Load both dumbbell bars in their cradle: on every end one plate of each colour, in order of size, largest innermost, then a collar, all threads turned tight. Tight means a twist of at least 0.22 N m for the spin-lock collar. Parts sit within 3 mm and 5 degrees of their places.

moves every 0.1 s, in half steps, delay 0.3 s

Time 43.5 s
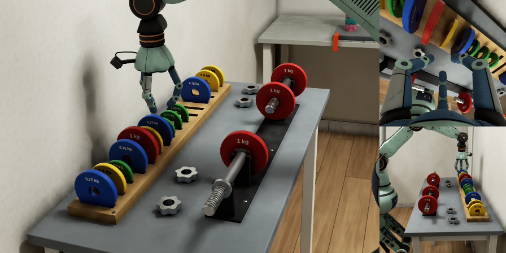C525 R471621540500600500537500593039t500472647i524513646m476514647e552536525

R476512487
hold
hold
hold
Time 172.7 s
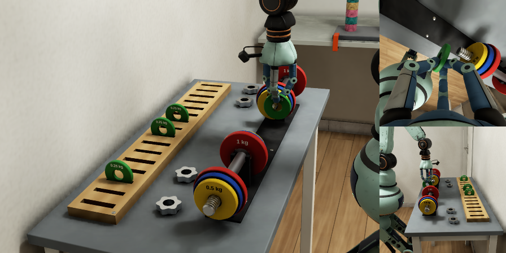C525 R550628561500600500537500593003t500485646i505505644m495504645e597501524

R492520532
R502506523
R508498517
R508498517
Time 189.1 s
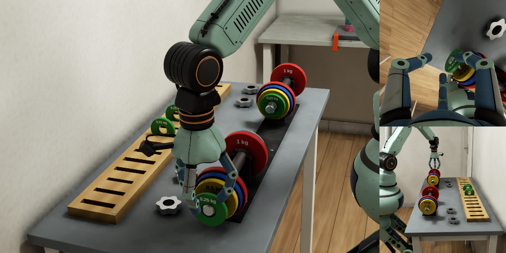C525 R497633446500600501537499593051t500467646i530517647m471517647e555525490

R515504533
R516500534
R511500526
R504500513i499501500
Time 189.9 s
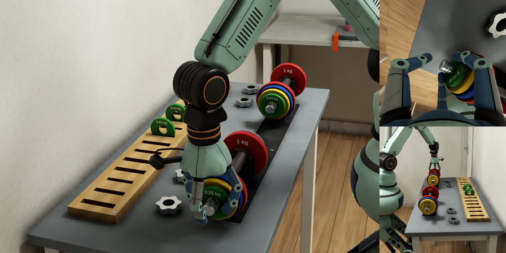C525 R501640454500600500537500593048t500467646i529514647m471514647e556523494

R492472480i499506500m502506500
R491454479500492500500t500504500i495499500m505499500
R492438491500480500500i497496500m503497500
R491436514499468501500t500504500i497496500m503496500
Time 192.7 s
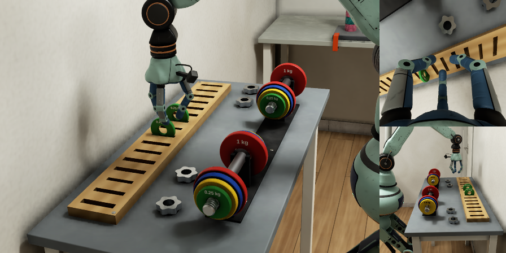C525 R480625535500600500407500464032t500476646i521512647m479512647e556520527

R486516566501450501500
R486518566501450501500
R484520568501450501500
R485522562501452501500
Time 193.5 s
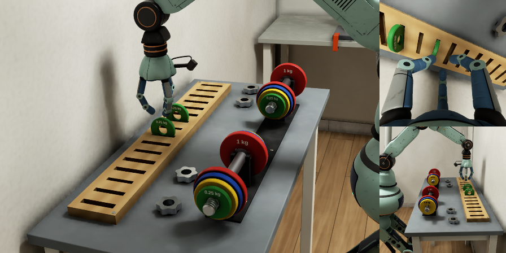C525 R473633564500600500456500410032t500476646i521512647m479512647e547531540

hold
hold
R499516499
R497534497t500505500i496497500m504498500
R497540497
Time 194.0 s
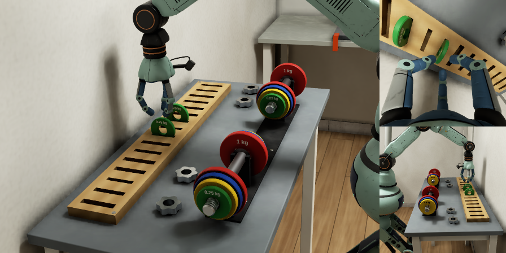C525 R473635566500600500462500407032t500476646i521512647m479512647e546532541

R499534499t500505500i495497500m505498500
R500520500t500505500i495497500m505498500
Rt500505500i495497500m504497500
Rt500505500i495497500m504497500
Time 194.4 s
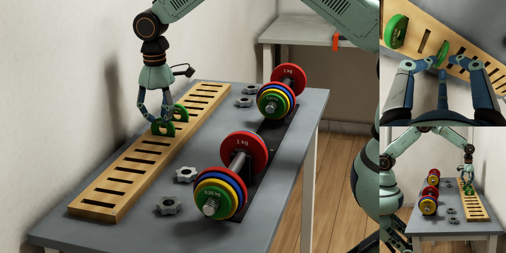C525 R472641566500600500462500407024t500480647i518510647m482510647e544535541

Rt500500499i499500500m505497500
Rt500499499
Rm506496499
Rm506496499
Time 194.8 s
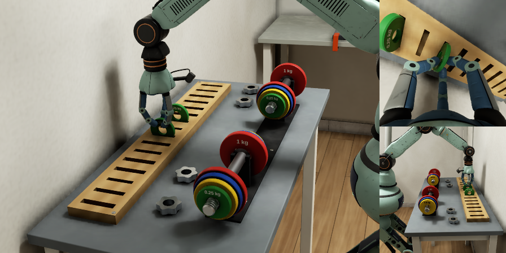C525 R472643566500600500462500407015t500484647i513508647m487508647e543536541

Rt500506498i492495496m507495496
Rt500518491i479487486m518489486
Rt500527484i470482475m527483475
Rt500529481i473483476m527481473
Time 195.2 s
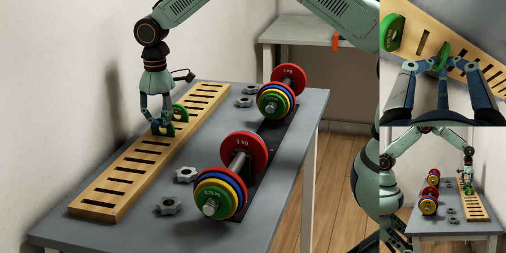C525 R472643566500600500462500407012t500482647i513508647m492505647e543536542

Ri473483475m528482472
Rt500527483m528482473
hold
hold
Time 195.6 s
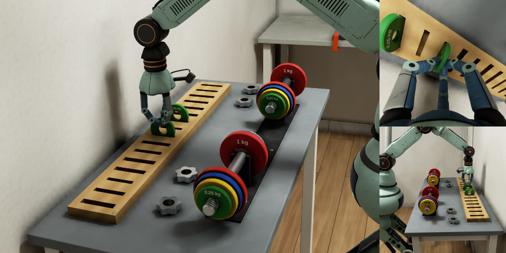C525 R473643566500600500462500407003t500485645i506505643m496505644e543536542

hold
R500472500
R503448497
R516444490
R531456484
R541466480
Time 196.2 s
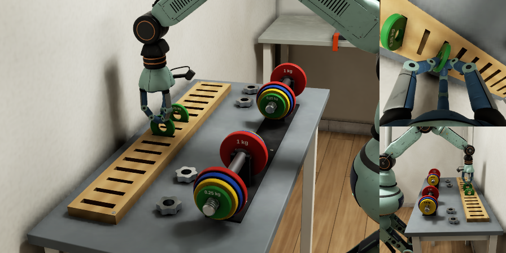C525 R473638566500600500462500407003t500485645i506505643m496505644e545533541

R547476477
R550482474
R551486473
R554488473
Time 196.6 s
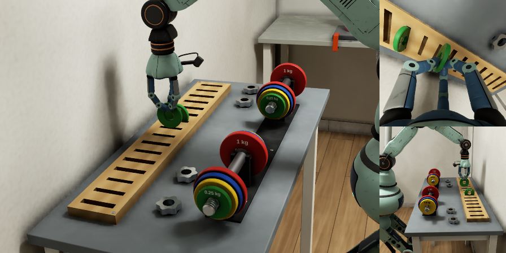C525 R481630561500600500462500407003t500485645i506505643m496505644e553524538

R554490473
R553490471
R553490471
R554492473
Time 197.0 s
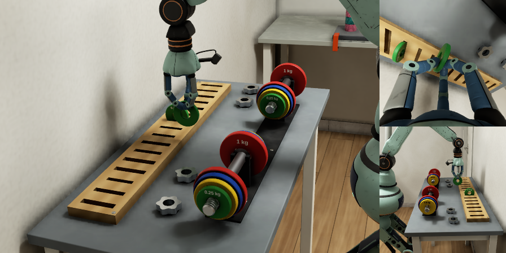C525 R493628556500600500462500407003t500485645i506505643m496505644e562517534

R553494471
R553494471
R553494471
R550496471
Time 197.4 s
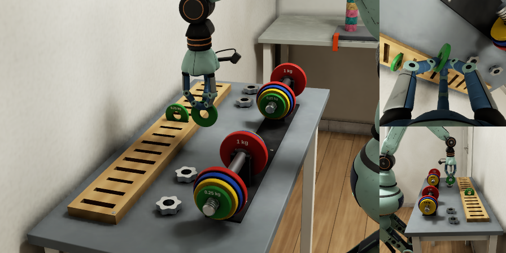C525 R504626549500600500462500407003t500485645i506505643m496505644e571511531

R552496470
R550496471
R547498471
R542502471
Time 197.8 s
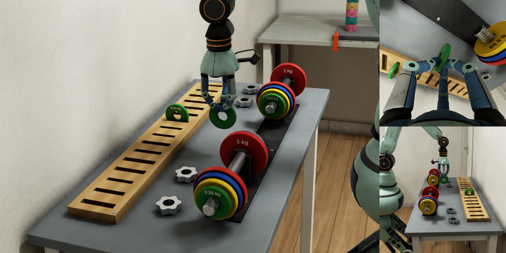C525 R516626543500600500462500407003t500485645i506505643m496505644e580506527

R534506475
R519504485
R506500494
hold
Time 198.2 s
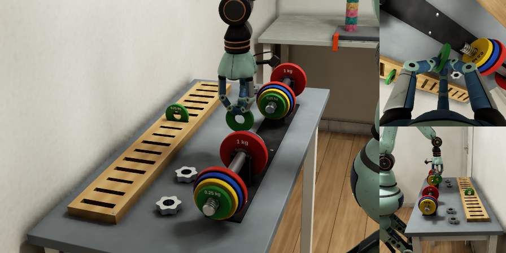C525 R525626537500600500462500407003t500485645i506505643m496505644e587504525

hold
R510512487
R519526474
R522532465
R518530464500502500500
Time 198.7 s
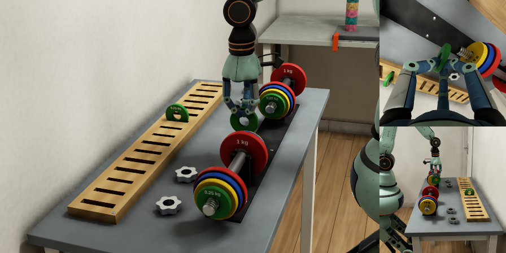C525 R526627536500600500462500407003t500485645i506505643m496505644e587503525

R509518469
R499506476
R493500481
R492498483
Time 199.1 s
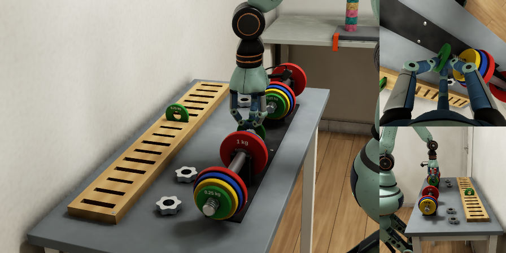C525 R530634529500600500461500408003t500485645i506505643m496505644e586504524

R492498483
R493498481
R496498487
hold
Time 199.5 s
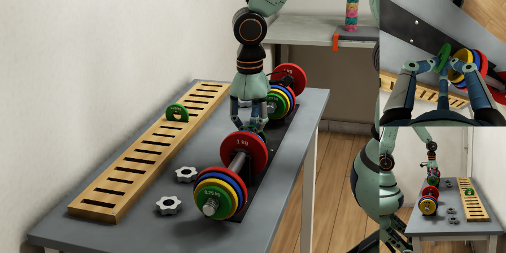C525 R528634524500600500461500408003t500485645i506505643m496505644e584504523

hold
R500500500t500521488i479486483m522485481
Rt500507497i492495495m508494495
Rt500499500i501500500m499500500
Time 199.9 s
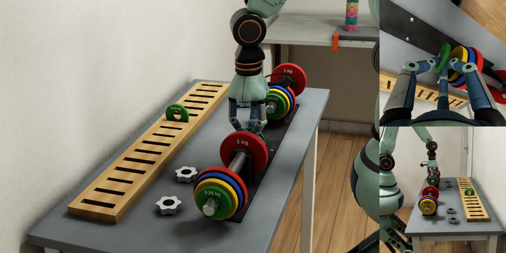C525 R528634522500600500461500408003t500485645i506505643m496505644e584504523

Rt500497500i503502500m498502500
Rt500498499m498502500
hold
R499500499
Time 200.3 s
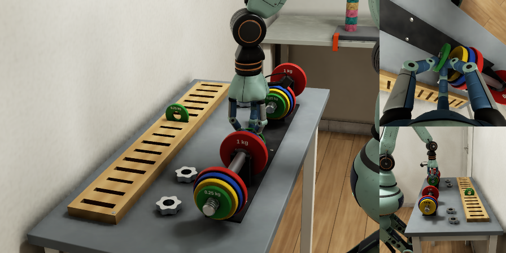C525 R528634522500600499461499408008t500482646i508505644m494506645e584504523

hold
R500496500t500495500i508506501m491505500
R501476501t500484501i521513503m477512501
R504456507t500487501i524514503m474513501
R515466533t500493501i515508502m485507501
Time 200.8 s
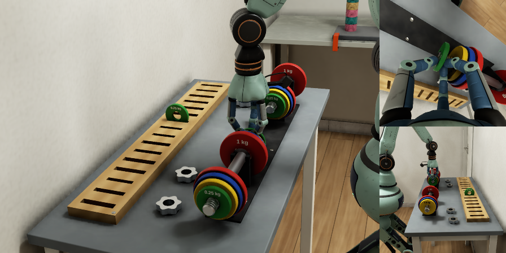C525 R528634522500600499461499408013t500480646i510506643m491507645e584504523

R524492557500498500500t500499500i504501501m496501501
R521526554
R512552533
R501560507i499499500m501499500
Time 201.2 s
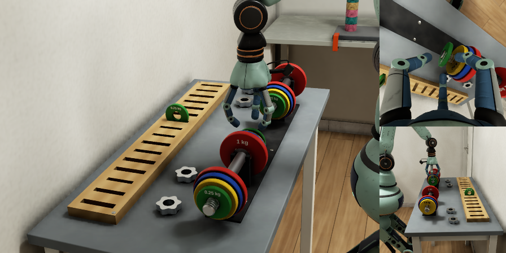C525 R531628529500600499462499407053t500467647i530518646m470518646e591502524

R496554487
R491530476
R488508470
R488500467
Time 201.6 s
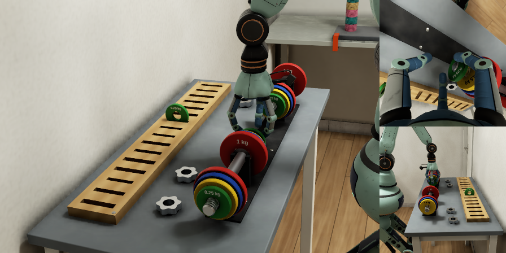C525 R532639532500600499462499407050t500467647i529517647m471517647e582505526

R489500469
R492500480
R496500493500500500500m501501500
Ri500505500
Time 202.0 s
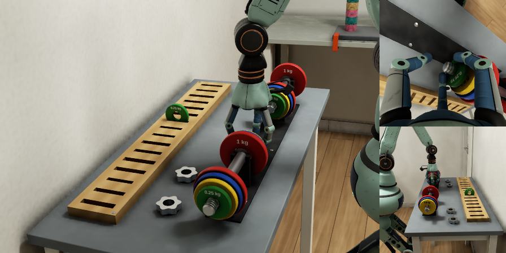C525 R529640525500600500462500407049t500467647i529515647m471516647e579506524

Rm501504500
R500498500i500506500m501505500
R504484513i500507501
R508468526t500505500i495503501m505501500
R504456530i496499500m504498500
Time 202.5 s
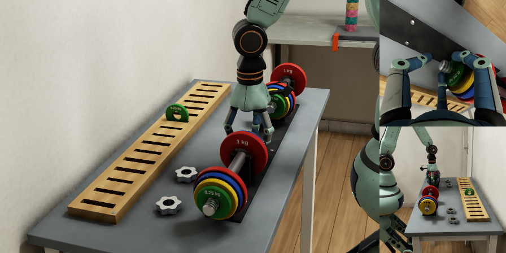C525 R529640525500600500463500407048t500467647i529512646m471514646e579506524

R492456530t500505500i496496500m503497500
R478468535t500505500i496496500m503497500
R468486542i496497500m504497500
R461494546t500502499i497498499m502498499
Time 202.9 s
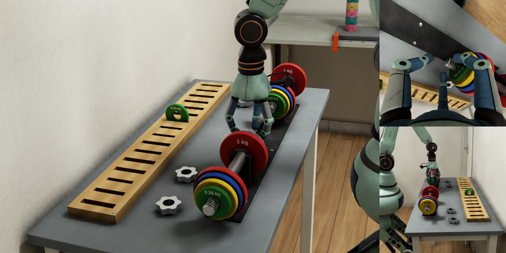C525 R530633530500600500462500407042t500472647i525516647m475516646e587504524

R459496547t500508497i490494496m510494496
R459496550t500502499i497498499m503498499
R459498553t500505498i493496497m507496497
R456500553t500496502i504502502m496502502
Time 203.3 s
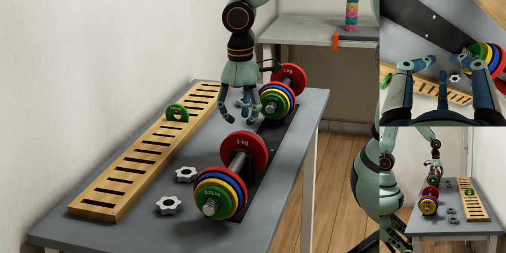C525 R522630539500600500462500407032t500476646i521512646m479512646e582505527

R458500551
R459500550
R461502549m498501501
R459502550
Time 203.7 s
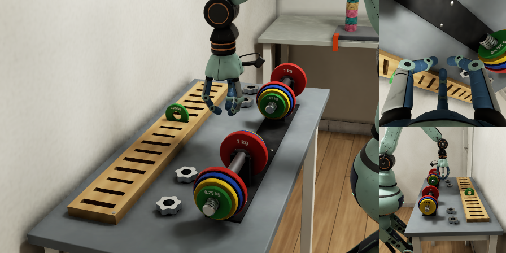C525 R513629550500600500462500407025t500478645i517510645m482510645e574509531

R459502550
R458504551
R456504556
R456504556
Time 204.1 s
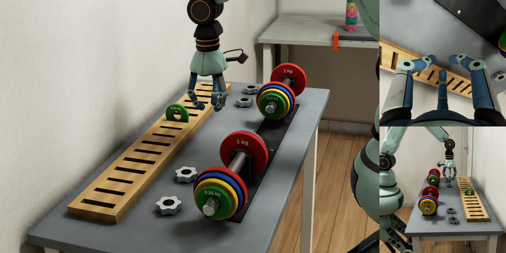C525 R505630561500600500462500407031t500476647i520511646m479512646e567514536

R458506551
R459506550
R461506549
R461508549
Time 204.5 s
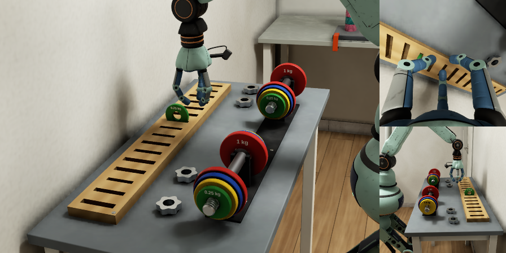C525 R495630573501600500462500407031t500476647i520511646m479512646e559521542

R464510543
R468514539
R475514532
R487510518
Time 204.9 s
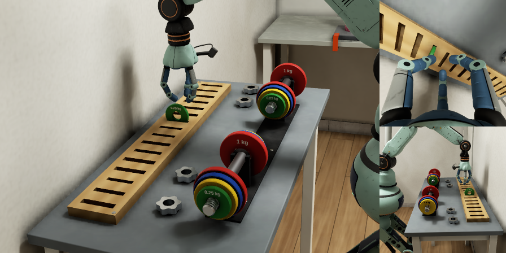C525 R487632584501600500462500407031t500476647i520511646m479512646e553529548

hold
hold
hold
R497516500
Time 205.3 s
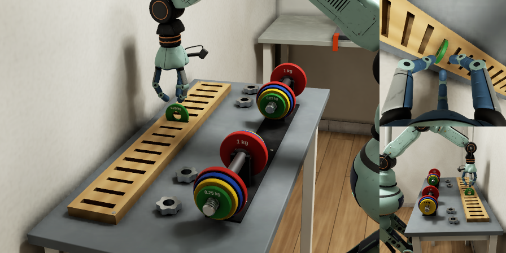C525 R482635589500600500462500407031t500476647i520511646m479512646e550533551

R497532500t500505500i496498500m504498500
R499540499
R499536499t500505500i496498500m504498500
R500522500t500505500i496498500m504498500
